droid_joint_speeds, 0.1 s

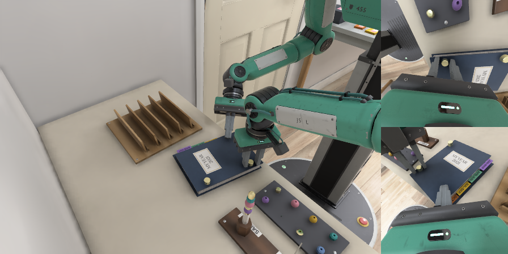R joints -29 1 13 114 58 -55 111, 386 -232 40, 65 52 -56, 62 -78 0, 0. L joints 67 -1 -114 86 67 -66 -22, 415 -110 41, 0 0 -100, 88 -48 0, 27. Torso joints 767. Base. Camera 851 151 617, -46 -58 -67, -77 64 -2

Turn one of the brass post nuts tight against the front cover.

[0.00, 0.00, 0.00, 0.00, 0.00, 0.00, 0.00, 1.00, -0.24, 0.09, 0.29, -0.01, -0.23, -0.25, 1.78, 0.75, 0.001, 0.000, 0.000, 0.00]
